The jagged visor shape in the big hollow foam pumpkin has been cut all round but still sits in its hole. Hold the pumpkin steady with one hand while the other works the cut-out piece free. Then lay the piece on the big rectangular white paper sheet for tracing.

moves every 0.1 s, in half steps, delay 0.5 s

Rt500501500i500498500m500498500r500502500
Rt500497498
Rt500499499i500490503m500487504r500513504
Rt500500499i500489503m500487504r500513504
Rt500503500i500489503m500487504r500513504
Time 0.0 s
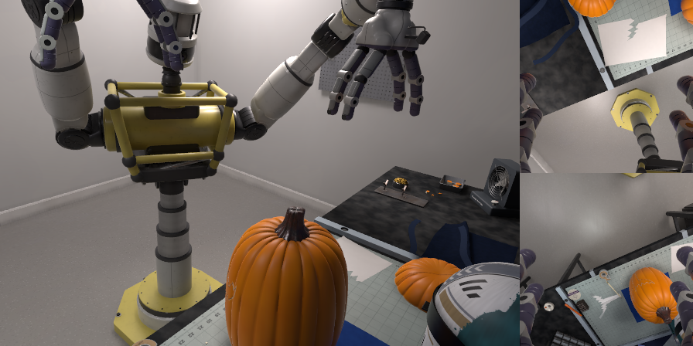C522 R427519435500600500589500545202t529383735i529616735m471616735r471384735e359493512 L578545485500600500411500455202t529617735i529383735m471383735r471617735e564504594

Ri500492501m500486503r500514503
Rt500504501i500494501m500486503r500514503
Rt500505502i500494501m500486503r500514503
Rt500506501i500494500m500486502r500514502
Rt500506501i500495500m500486502r500514502
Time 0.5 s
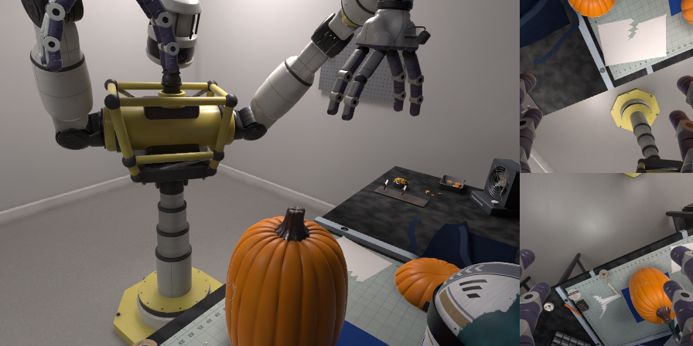C522 R427519435500600500589500545196t529384733i529605738m471603739r471397739e359493512 L578545485500600500411500455202t529617735i529383735m471383735r471617735e564504594

Rt500505501i500496500m500486502r500514502
Rt500506501i500495500m500486501r500514501
Rt500506501i500495500m500486501r500514501
Rt500505500i500495500m500486500r500514500
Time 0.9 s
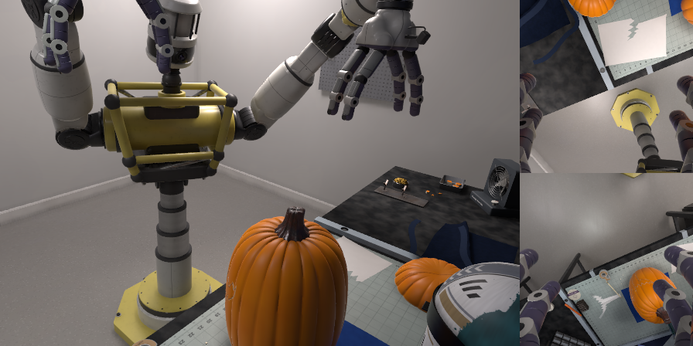C522 R427519435500600500589500545182t529389735i529597739m471587742r471413742e359493512 L578545485500600500411500455202t529617735i529383735m471383735r471617735e564504594

Rt500505500i500495500m500486500r500514500 Lt500502499i500498499m500498499r500502499
Rt500506500i500495500m500486500r500514500 Lt500511493i500489494m500489494r500511494
Rt500508500m500486499r500514499 Lt500521485i500478487m500478487r500522487
Rt500509500i500496500m500487499r500513499 Lt500525481i500473483m500473483r500527483
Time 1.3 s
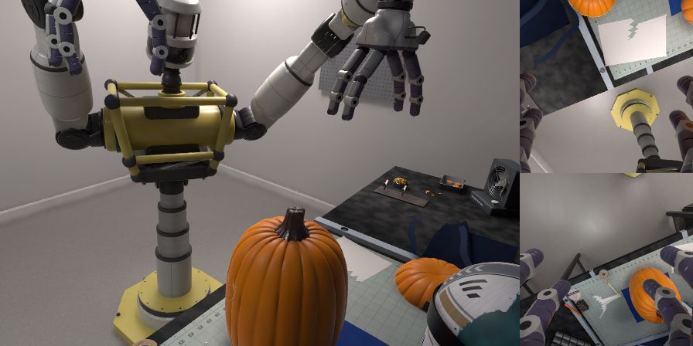C522 R427519435500600500589500545171t529396736i529592738m471572743r471428743e359493512 L578545485500600500411500455202t529617735i529383735m471383735r471617735e564504594

Rt500509499i500496499m500487498r500513498 Lt500521484i500478485m500478485r500522485
Rt500510499m500487498r500513498 Lt500511491
Rt500509499i500497499m500487498r500513498 Lt500504496
Ri500496499m500487497r500513497 Lt500500499
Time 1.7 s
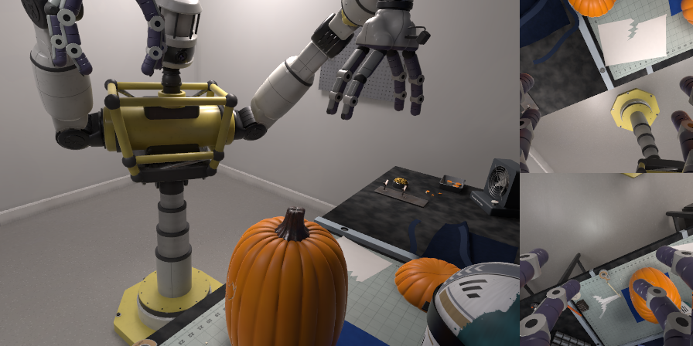C522 R427519435500600500589500545158t529403736i529586738m471555744r471445744e359493512 L578545485500600500411500455202t529623731i529378732m471378732r471622732e564504594

Ri500496499m500487497r500513497 Lt500496503i500501501m500501501r500499501
R506524490499510494500i500496499m500487497r500513497e469496493 L485502486498500499500t500495504i500503502m500503502r500497502e504506493
R519562474498524485500i500496499m500487496r500513496e425496477 L464506463494502499500t500492505i500509505m500509505r500491505e509516482
R524590458500534477500i500496499m500488496r500512496e394506458 L444508446490502496500t500498501i500504502m500504502r500497502e510520476
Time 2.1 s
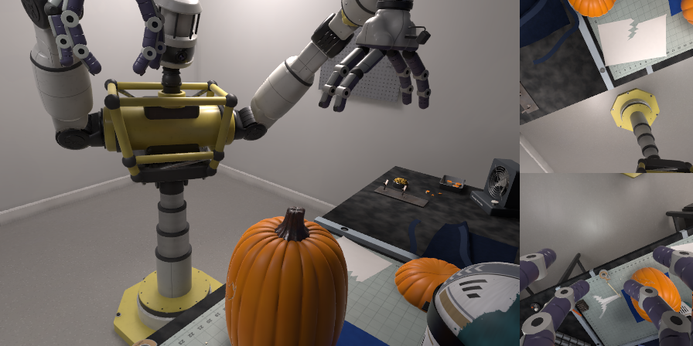C522 R427519435500600500589500545139t529417735i529581737m471537741r471463741e359493512 L578545485500600500411500455202t529648712i529352715m471352715r471648715e564504594

R527596456501536472500i500496499m500491497r500509497e384518444 L442508443490502496500t500495503i500509505m500509505r500491505e499512476
R530592460502536471500i500496499e382530436 L445508445490502496500t500501500i500500499m500500499r500500499
R529590464503538469500i500496499e383544430 L446506447488502497500t500497501i500505502m500505502r500495502
R530592462505540465500e390548439 L444510442488504497500t500503498i500496497m500496497r500504497
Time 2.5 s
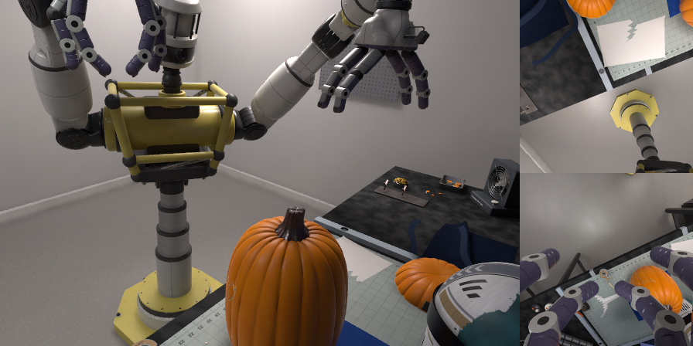C522 R429525433504600499593497537131t529419735i529576736m471521738r471479738e353493510 L575546482500600498411499455202t529642715i529355717m471355717r471645717e565505593

R530596460508538465500e403540456 L444512442487504499500
R531596461510540464500 L444512442485504498500
R530590462513540463500 L447510446486502496500
R528588466513538463500 L448512447486502496500t500501500i500499499
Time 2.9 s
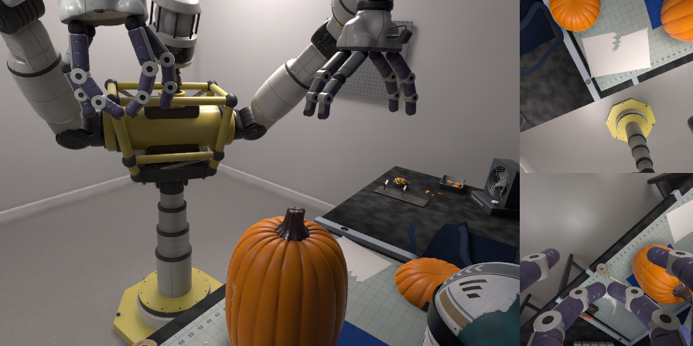C522 R435543425517598497598483514127t529419735i529572735m471513735r471487735e338497502 L565547471504600492410500456202t529640717i529361719m471361719r471639719e564506588

R527590465516538463500 L446514443485504498500
R527586467518538464500 L448514444483504497500
R528580470520536463500e451534481 L449514445483504497500e479494492
R530578471522534464500e468518492 L449516442484504495500e477494491
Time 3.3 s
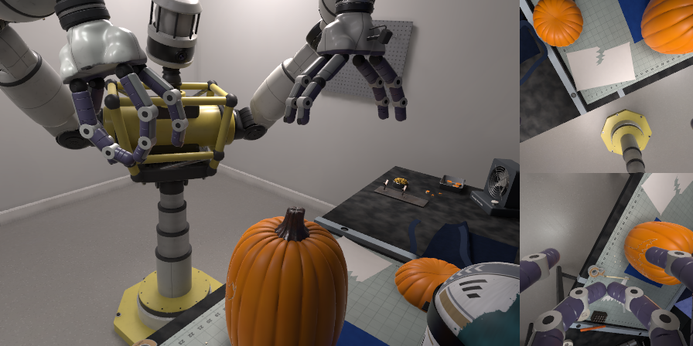C522 R444565416539592494590460480125t529419735i529570735m471513735r471487735e318506491 L552550457507598483409499458202t529642715i529358717m471358717r471642717e557505582

R525576471522532464500e480510495 L451520442484502495500e483496489
R527572472525532464500e480518487 L453522443483504494500e486496492
R523572474527532465500e476536474 L452522444480504495500e487498494
R523568474528530466500e473550464 L453524443480504495500e486498496
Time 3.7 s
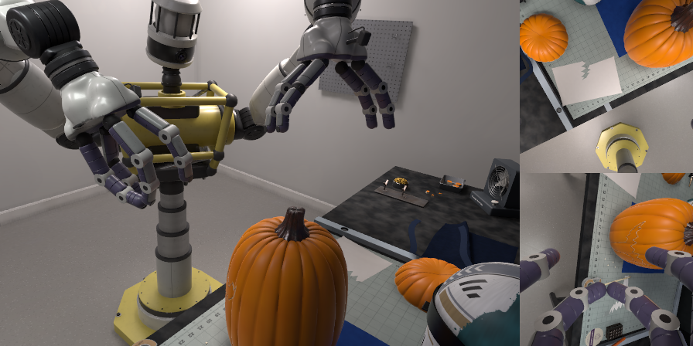C522 R451580409556583492571447454125t529420735i529570735m471513735r471487735e309512486 L542553446509596475409498460202t529643715i529358717m471358717r471643717e554505579

R525564478528528466500 L456526442480504495500
R524560480531526465500 L459528441479504492500
R523560481534524464500e456602442 L459532441477506491500
R522556483534522464500e459608444 L461538441476506492500
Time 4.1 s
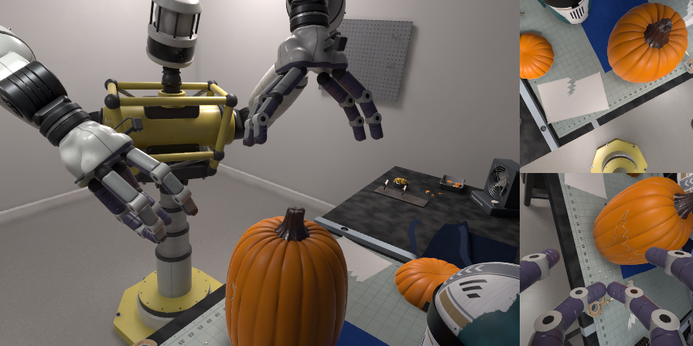C522 R458596404573568490544444430125t529420735i529570735m471513735r471487735e306515484 L531557434513593466408498462202t529643715i529358717m471358717r471643717e548505574

R523554486535520463500e459620444 L468540442475504491500e505508492
R522546488535518463500e460628447 L474542446475504491500e512514489
R520544487534514464500e462640451 L479548447475506491500
R521542489533512466500e471642456 L487552452477506491500
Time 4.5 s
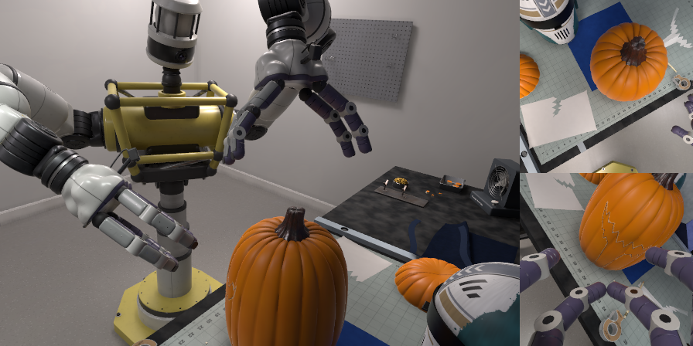C522 R464608399584552488515455412125t529420735i529570735m471513735r471487735e301528475 L522563421517587454407499463202t529643715i529358717m471358717r471643717e544505571

R525544490533510466500e482642461 L493558454483504494500e510522480
R524538491524506473500e490620470 L502550463489504498500e526534474
R514524492512504484500e493578484 L506530478e524526484
R503504499e492538495 Le514508500
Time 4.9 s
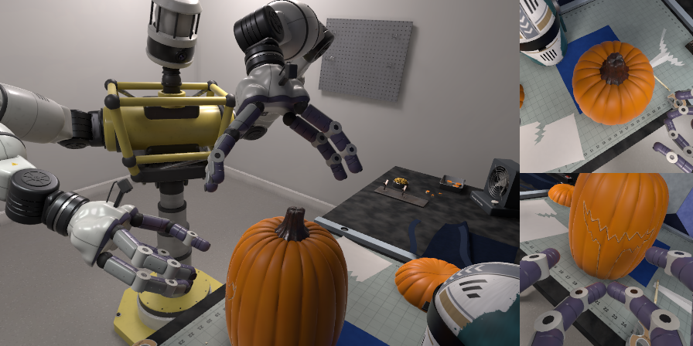C522 R469617396593534486494478403125t529420735i529570735m471513735r471487735e295548465 L515571408521578441406500466202t529643715i529358717m471358717r471643717e542507567

Re494516499 Lm500499500
R500502500
L503508499500500500500
hold
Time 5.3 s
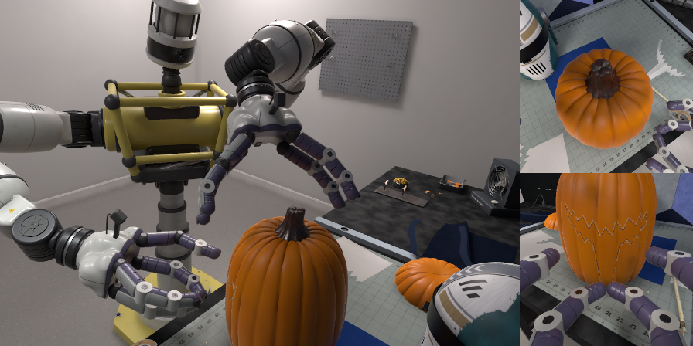C522 R475625394597519486486500401125t529420735i529570735m471513735r471487735e292571457 L514582398523571434405500468202t529643715i529358717m471358717r471643717e542511562

L499496502
hold
hold
L501502498
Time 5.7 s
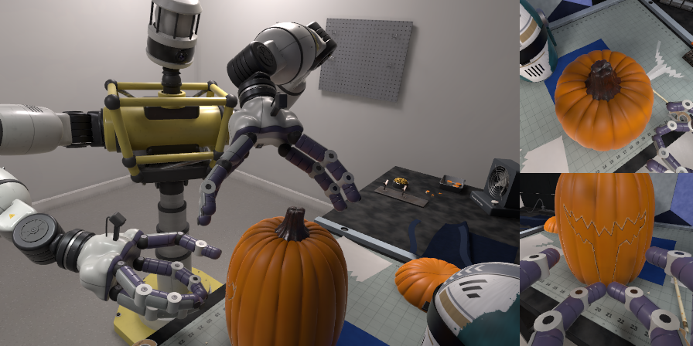C522 R475625394597518485485500401125t529420735i529570735m471513735r471487735e292576457 L514582399522571433405500468202t529643715i529358717m471356717r471643717e544512562

R500500500
hold
hold
R500500500
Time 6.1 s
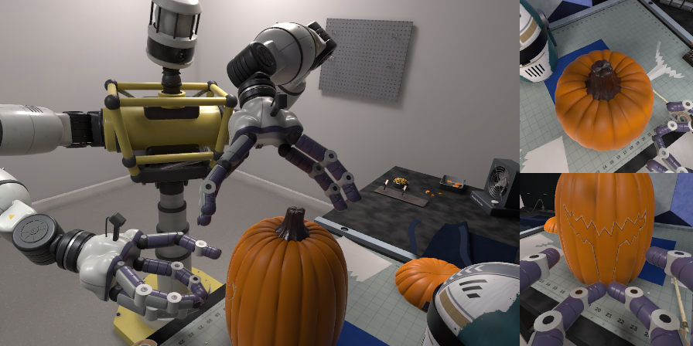C522 R475625394597517485485500401125t529420735i529570735m471513735r471487735e291576457 L514582399522571433405500468202t529643715i529358717m471356717r471643717e544512562

R500502500 L503500499t500495505i500505504m500504502r500495503
R510512499 L505514492t500488511i500512510m500512508r500488509
R521524501 L509528482t500488510i500512509
R531530500 L510540476t500494504i500507505m500507505r500493505
R533528499 L513540475t500497502i500504502m500505504r500495503
R536520499498502499500 L512534477498502499500t500499500i500506503m500504502r500495502
R534514498 L512534477t500499501i500501501m500503502r500498501
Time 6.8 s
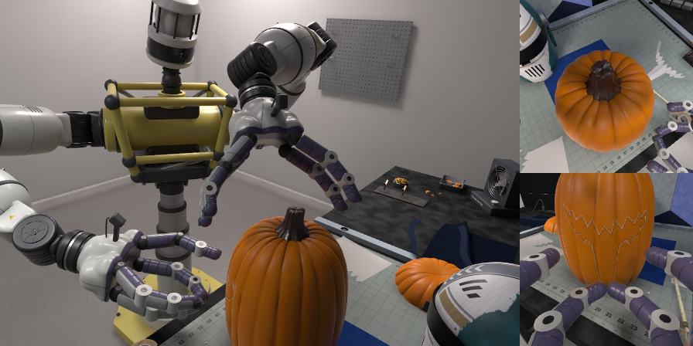C522 R475625394597518485485500401125t529420735i529570735m471513735r471487735e292576457 L515582398522571433405500468202t529640718i529360719m471358718r471641718e544512562

R523508498 L511538479t500498501i500506503m500506503r500495503
L511536479t500499501i500498499m500500501r500501500
L507520485t500497501i500504502m500504502r500496502e513520487
L501508494t500501500i500497498m500498499r500502499
